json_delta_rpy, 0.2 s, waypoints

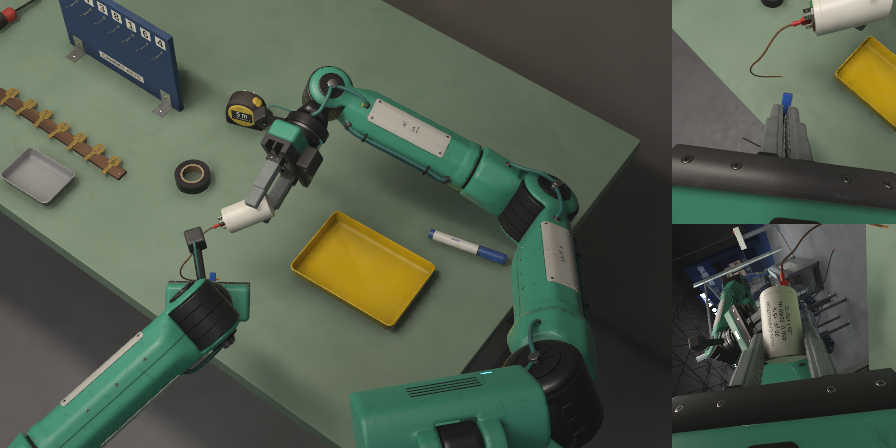R 590 -247 1066, -22 94 -25, -12 -28 -95, 39. L 549 -108 1044, 47 -44 -77, -73 -68 -5, 4. Camera -132 389 2427, 38 -42 -83, -74 -68 1

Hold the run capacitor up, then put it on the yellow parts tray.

{"right": {"position": {"x": -10.3, "y": 34.4, "z": 18.9}, "rotation": {"roll": 0.9, "pitch": 15.7, "yaw": -2.9}, "grip": 0.27}, "left": {"position": {"x": 4.4, "y": 23.0, "z": 18.2}, "rotation": {"roll": 3.4, "pitch": -10.1, "yaw": -9.8}, "grip": 0.00}}
